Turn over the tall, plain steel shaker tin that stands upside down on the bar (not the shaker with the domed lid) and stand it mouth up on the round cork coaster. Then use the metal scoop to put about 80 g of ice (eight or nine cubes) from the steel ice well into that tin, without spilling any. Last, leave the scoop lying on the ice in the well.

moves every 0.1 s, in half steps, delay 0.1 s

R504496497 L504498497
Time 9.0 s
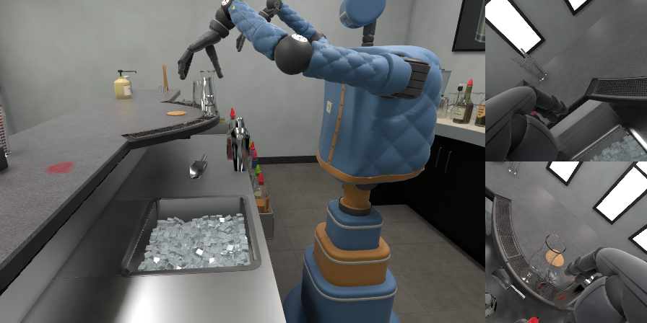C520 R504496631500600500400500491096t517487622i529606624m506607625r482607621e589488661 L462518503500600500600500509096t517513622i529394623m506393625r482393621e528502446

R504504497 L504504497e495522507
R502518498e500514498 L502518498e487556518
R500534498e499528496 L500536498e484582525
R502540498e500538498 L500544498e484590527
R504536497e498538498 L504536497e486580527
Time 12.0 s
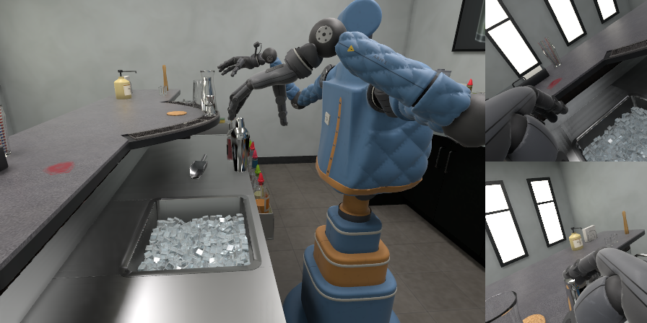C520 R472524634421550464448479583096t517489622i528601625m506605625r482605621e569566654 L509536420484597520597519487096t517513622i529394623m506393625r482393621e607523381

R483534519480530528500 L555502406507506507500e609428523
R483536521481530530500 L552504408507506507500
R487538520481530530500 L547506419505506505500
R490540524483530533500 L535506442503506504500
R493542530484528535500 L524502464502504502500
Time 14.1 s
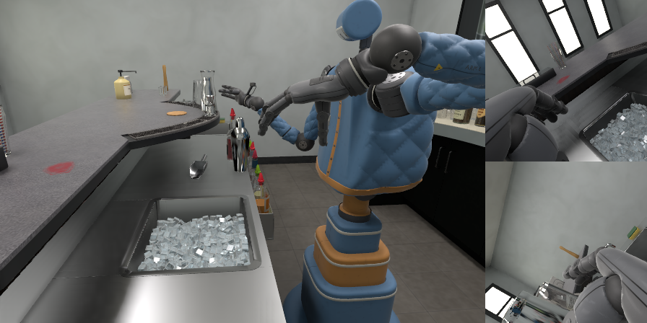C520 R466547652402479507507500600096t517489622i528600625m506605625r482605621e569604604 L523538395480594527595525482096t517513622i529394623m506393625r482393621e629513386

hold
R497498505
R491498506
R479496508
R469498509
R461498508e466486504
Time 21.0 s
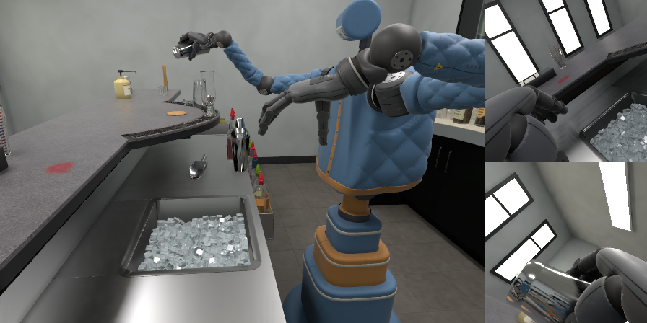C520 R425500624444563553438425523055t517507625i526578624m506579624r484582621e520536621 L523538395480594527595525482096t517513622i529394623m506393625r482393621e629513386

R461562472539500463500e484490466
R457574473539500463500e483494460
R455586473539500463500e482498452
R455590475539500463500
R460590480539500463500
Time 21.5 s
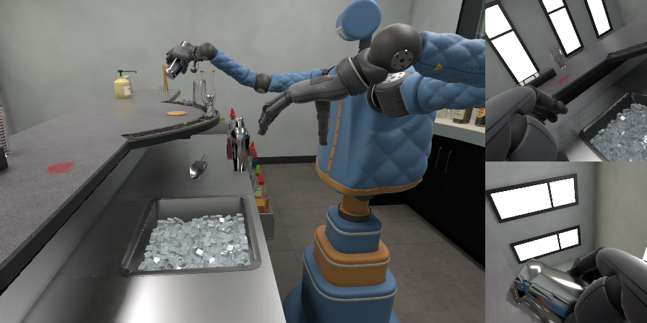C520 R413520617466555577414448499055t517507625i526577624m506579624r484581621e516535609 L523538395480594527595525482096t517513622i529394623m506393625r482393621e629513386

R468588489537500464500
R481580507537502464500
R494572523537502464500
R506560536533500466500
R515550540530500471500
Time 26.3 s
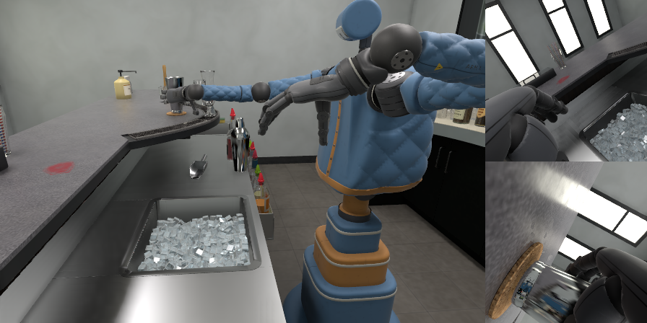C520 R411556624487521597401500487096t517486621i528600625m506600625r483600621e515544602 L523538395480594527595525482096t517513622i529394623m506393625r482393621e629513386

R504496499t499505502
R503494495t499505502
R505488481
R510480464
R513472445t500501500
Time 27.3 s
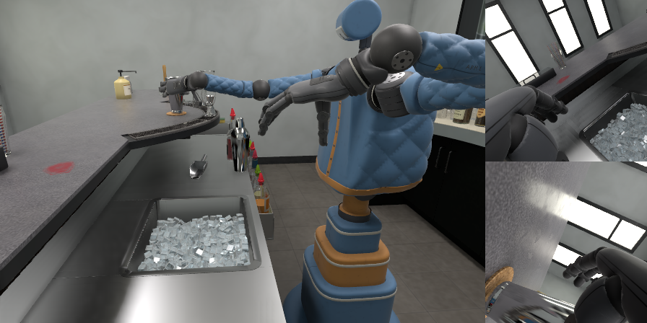C520 R418540602476536590403499475091t517493623i528600625m506601625r483601621e515541604 L523538395480594527595525482096t517513622i529394623m506393625r482393621e629513386

R546438472465474496500
R548442472463474496500
R554456469463474498500
R559470466462474502500
R565486463462474504500
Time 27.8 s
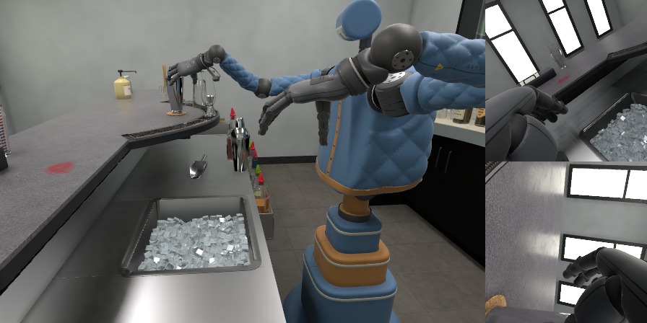C520 R431530591456563564413487453091t517493623i528600625m506601625r483601621e519542616 L523538395480594527595525482096t517513622i529394623m506393625r482393621e629513386

R568502460463476508500
R572520460465478510500
R572536460467480511500
R572552460470484513500
R570566460472488513500e556574533
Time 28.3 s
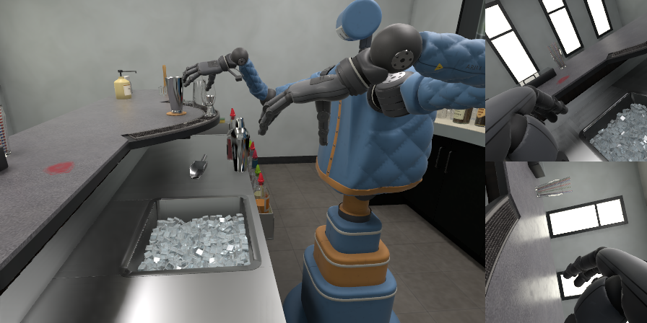C520 R448537579440572536424465445091t517493623i528600625m506601625r483601621e529558626 L523538395480594527595525482096t517513622i529394623m506393625r482393621e629513386

R565576463474490512500
R559584466478492512500
R554588469482496513500
R548590472486500512500
R540594475487502510500
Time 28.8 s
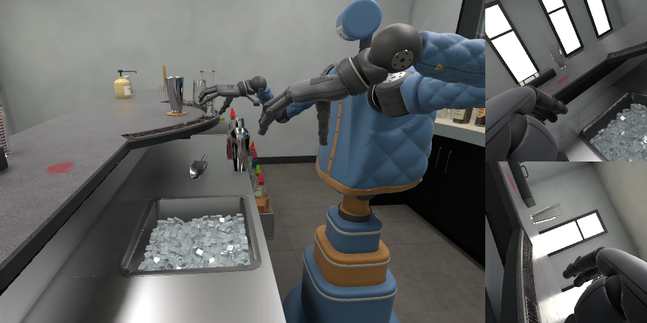C520 R463560569430569518433445450091t517493623i528600625m506601625r483601621e548579631 L523538395480594527595525482096t517513622i529394623m506393625r482393621e629513386

R535598478489504508500
R528600483493508505500e567558479
R520602489496512503500e560552472
R509602494498516500500e553548463
R500602500502518498500
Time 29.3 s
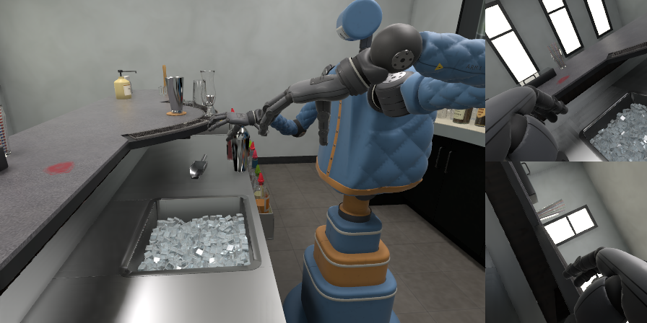C520 R469591564429567522431439461091t517493623i528600625m506601625r483601621e566595624 L523538395480594527595525482096t517513622i529394623m506393625r482393621e629513386

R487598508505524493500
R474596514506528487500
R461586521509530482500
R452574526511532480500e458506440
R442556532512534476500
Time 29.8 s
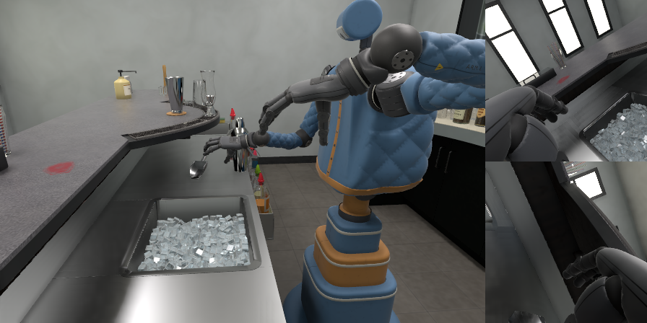C520 R461614569446573542416452476091t517493623i528600625m506601625r483601621e565601608 L523538395480594527595525482096t517513622i529394623m506393625r482393621e629513386

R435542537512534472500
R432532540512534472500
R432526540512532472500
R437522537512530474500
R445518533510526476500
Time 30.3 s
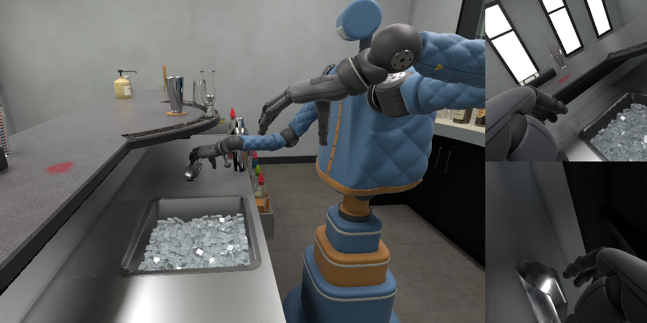C520 R444625580483576563403478501091t517493623i528600625m506601625r483601621e544593590 L523538395480594527595525482096t517513622i529394623m506393625r482393621e629513386

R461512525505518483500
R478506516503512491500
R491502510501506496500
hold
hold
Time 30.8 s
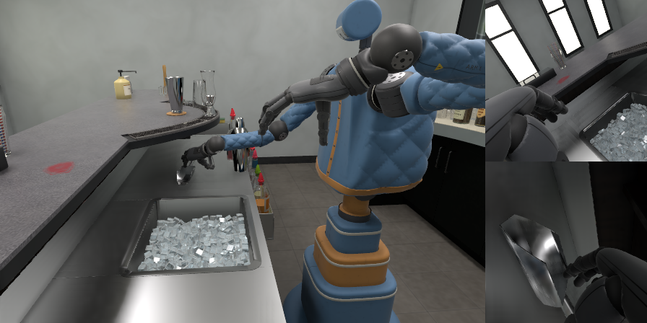C520 R438627583497575566401487510091t517493623i528600625m506601625r483601621e535584583 L523538395480594527595525482096t517513622i529394623m506393625r482393621e629513386

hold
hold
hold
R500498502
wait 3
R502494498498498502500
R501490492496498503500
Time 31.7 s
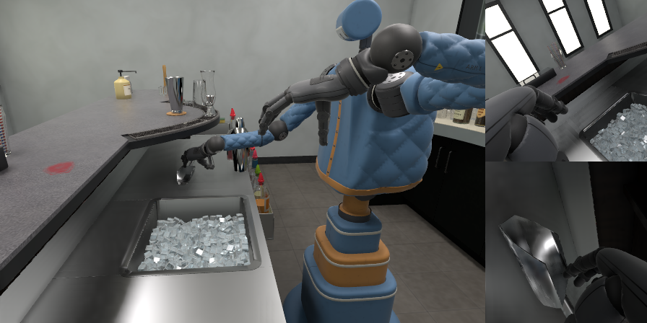C520 R438627583496575566401486510091t517493623i528600625m506601625r483601621e535585583 L523538395480594527595525482096t517513622i529394623m506393625r482393621e629513386

R497488484494498503500
R490486475490496504500
R481488469489494506500
R474494468489494506500
R470502477491496506500
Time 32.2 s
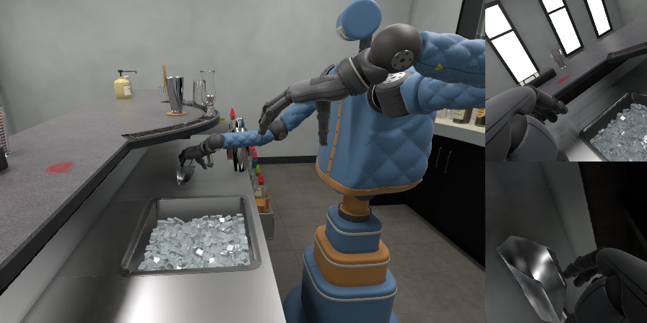C520 R434625576491579560402483507091t517493623i528600625m506601625r483601621e533582580 L523538395480594527595525482096t517513622i529394623m506393625r482393621e629513386

R469510487492496503500
R476516500494496503500
R483522509
R492524513
R500520514
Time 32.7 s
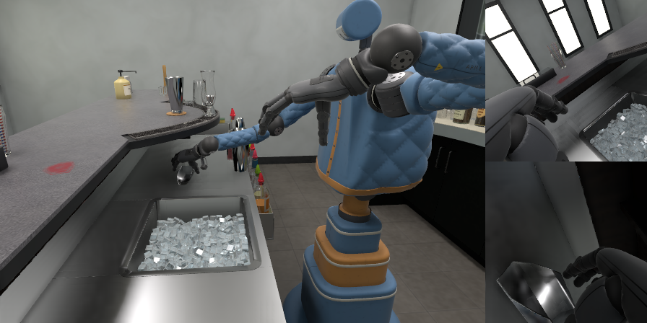C520 R427630575488582556402481506091t517493623i528600625m506601625r483601621e528575575 L523538395480594527595525482096t517513622i529394623m506393625r482393621e629513386

R502514512498500500500
R503508508
R503500504
hold
hold
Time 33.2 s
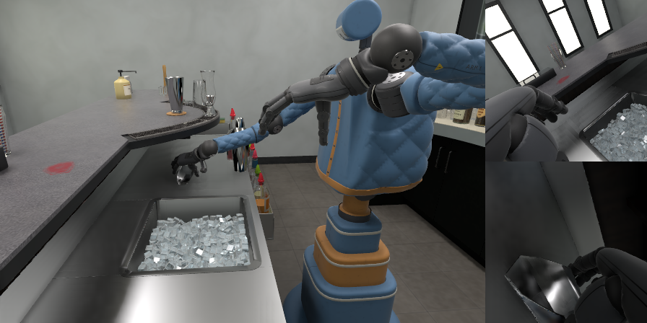C520 R427633576487582555402481506091t517493623i528600625m506601625r483601621e528575575 L523538395480594527595525482096t517513622i529394623m506393625r482393621e629513386

Rt500504500i500497500m500498500r500498500
Rt500506500i500495500m500496500r500495500
Ri500495500m500496500
Rt500505500i500496500m500496500r500495500
Rt500506500i500496500m500496500r500495500
Rt500506500i500496500m500495500r500495500
Rt500506500i500496500m500495500r500495500
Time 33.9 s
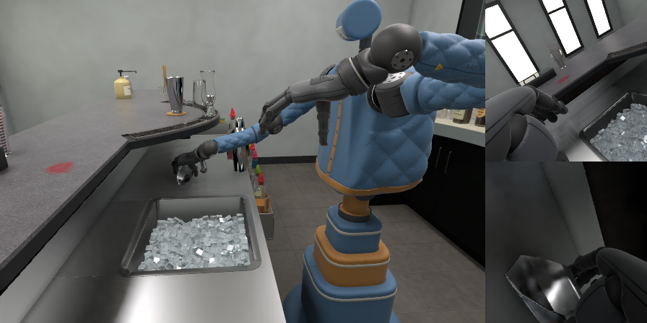C520 R427633576488582556402481506075t517502623i528592625m506594625r483593621e528575575 L523538395480594527595525482096t517513622i529394623m506393625r482393621e629513386

Rt500506500i500496500m500495500r500495500
Rt500505500i500496500m500495500r500495500
Rt500505500i500495500m500495500r500495500
Rt500499500i500495500m500500499r500495500
Rt500505500i500498500m500499499
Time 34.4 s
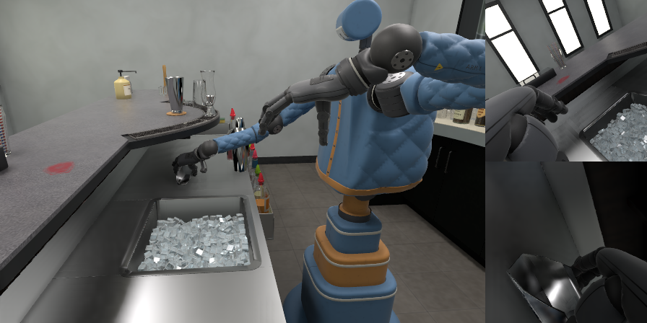C520 R427633576488582556402481506063t517507623i527586625m506588625r484585621e528575575 L523538395480594527595525482096t517513622i529394623m506393625r482393621e629513386

Rt501519499i500493500m500495499r500498500
Rt502532495i499487499m500491499
Rt502535494i499484499m500490500
Rt503535493i499482498m500487499r500498500
Rr500496500
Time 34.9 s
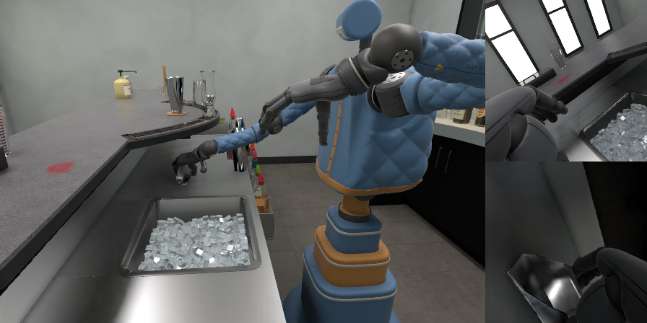C520 R427633576488582556402481506059t516511624i527584625m506588625r484584621e528575575 L523538395480594527595525482096t517513622i529394623m506393625r482393621e629513386

hold
Rr500495500
hold
R504492501
R508484501
R521476494498500502500
R540470487494500503500
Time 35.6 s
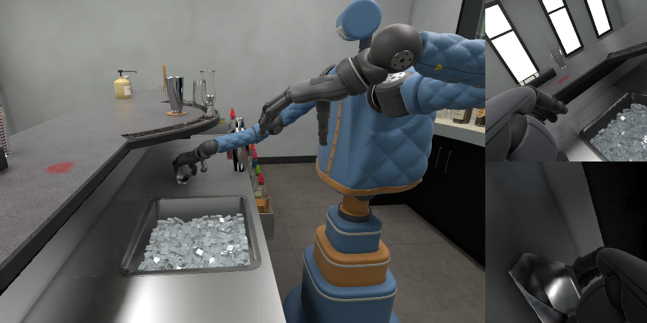C520 R429630575487582555402481506059t516510624i527583624m506588625r484584621e530579578 L522538395480594527595525482096t517513622i529394623m506393625r482393621e629513386

R563470477492500503500
R577472473493500505500
R588478465493502505500e555548525
R593482460492504503500e545536527
R588490455496510501500t504535492e535526500
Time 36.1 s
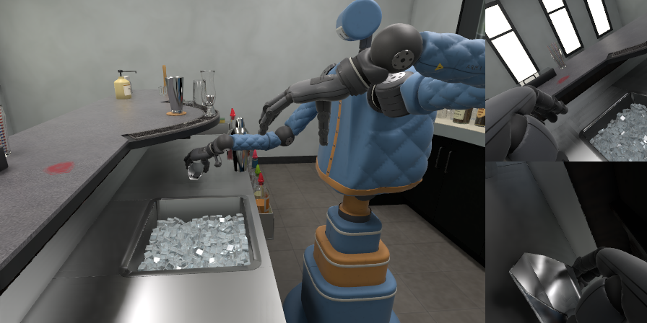C520 R447625567484585549403477508059t516510624i527583624m506588625r484584621e546594586 L523538395480594527595525482096t517513622i529394623m506393625r482393621e629513386

R579498450502518498500
R566506445505528495500
R555514442509534492500e489484433
R542516450509530494500e475474447
R531520467508522497500e477476459
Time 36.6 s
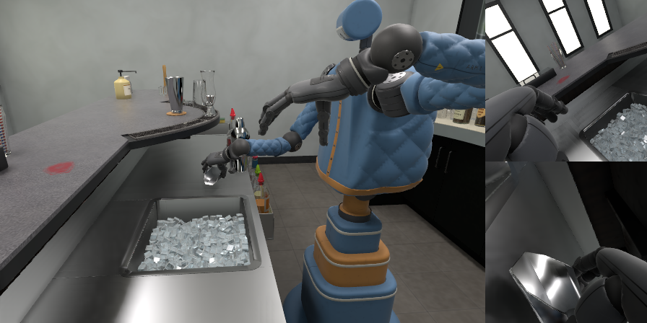C520 R466627553498584554406480528059t517511624i527584624m506588625r484583621e547594573 L523538395480594527595525482096t517513622i529394623m506393625r482393621e629513386

R519522483506514497500e486482474
R511520492502506498500e490490487
R504514499e491494497
R500508502e492494501
R500504502e494494501
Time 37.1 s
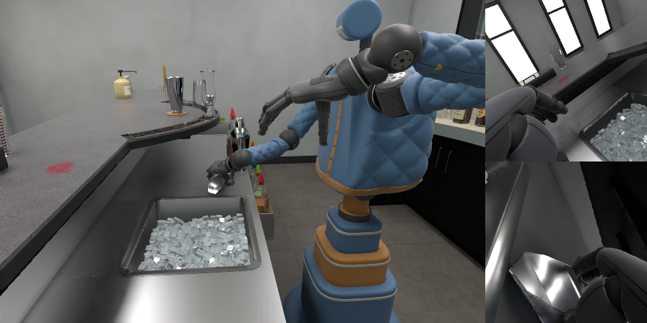C520 R470632549505582557409480536059t517511624i527584624m506588625r484583621e545591571 L523538395480594527595525482096t517513622i529394623m506393625r482393621e629513386

Re498498498
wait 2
Rt504529495i499486499m500489499r500496500
Rt501513499i500494500m500495500r500498500
Rt500499500i500501500m500501500r500501500
Rt500499500i500501500m500501500
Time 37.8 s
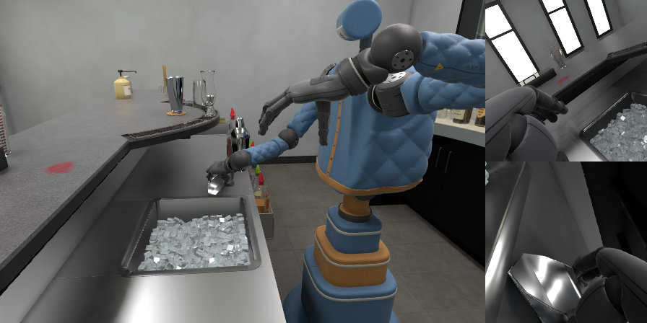C520 R469633549505582557409480536061t516509624i527584624m506589625r484584621e544591571 L523538395480594527595525482096t517513622i529394623m506393625r482393621e629513386

Rt501499500i500502500m500502500r500502500
Rt501499500i500502500m500502500r500503500
Rt501496500i500504500m500504500r499506500
Rt500488499i501510500m500509500r499511500
Rt500485499i501512500m500514500r498517499
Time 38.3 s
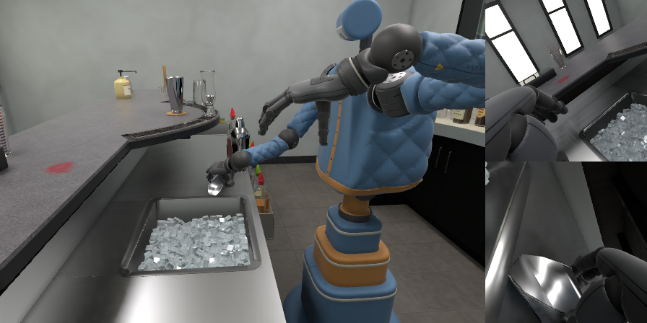C520 R470633549505582557409481536073t517503624i528591625m506594625r483591621e544591571 L523538395480594527595525482096t517513622i529394623m506393625r482393621e629513386

Rt500488500i501510500r499511500
Rt500495500m500505499r500504500
Rm500499499
Rm500497500
Rm500497500
Re492494503
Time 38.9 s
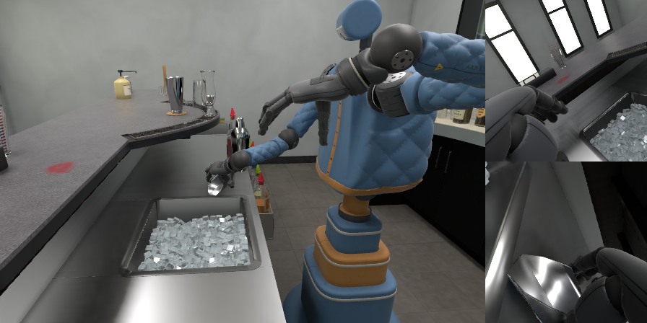C520 R470633549505582556409481536093t516493623i529601625m506603624r483601621e544591571 L523538395480594527595525482096t517513622i529394623m506393625r482393621e629513386

hold
Re489494506
R502496502496500501500
R503494504490500504500
R505492505481498505500
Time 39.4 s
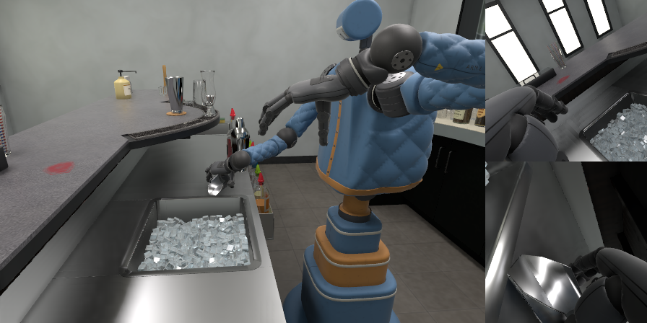C520 R470633549504584554409481536092t516493623i529601625m506601624r483601621e543591574 L523538395480594527595525482096t517513622i529394623m506393625r482393621e629513386

R503490508473498509500
R504488510467498509500
R505490507463496510500
R503492508460496513500
R504492510460496513500
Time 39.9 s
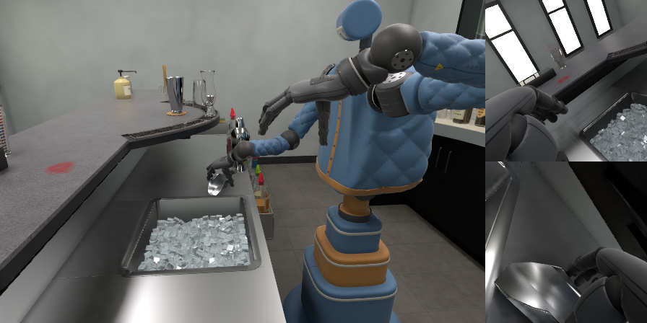C520 R470631550495596528409484539092t516493623i529601625m506601624r483601621e550597585 L523538395480594527595525482096t517513622i529394623m506393625r482393621e629513386

R504494510460496513500e529514552
R504494510460496513500e526510557
R504496510459496511500e531510552
R504498510459496511500
R505500507460496513500
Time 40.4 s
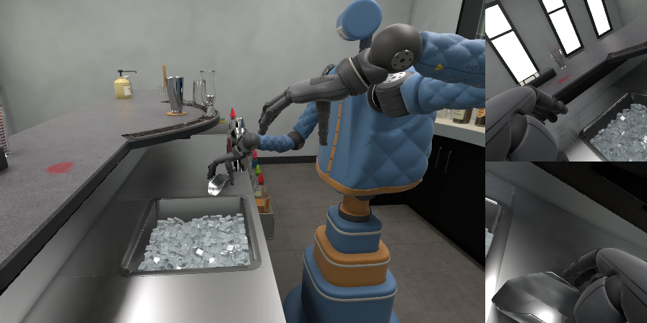C520 R470630550484598489409489540092t516493623i529601625m506601624r483601621e559601599 L523538395480594527595525482096t517513622i529394623m506393625r482393621e629513386

R505500507460496513500
R504502510460496513500
R502502510460496513500
R503506508463496510500
R503506506469496509500
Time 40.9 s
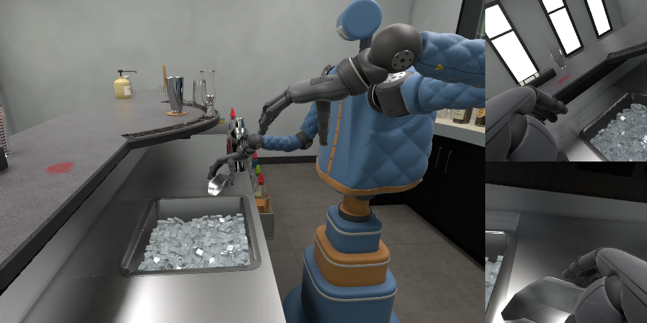C520 R470631551474583450408495540092t516493623i529601625m506601624r483601621e571603609 L523538395480594527595525482096t517513622i529394623m506393625r482393621e629513386

R503508506475496508500
R503508506483498505500
R503506504
R502502502496500501500
R502502502
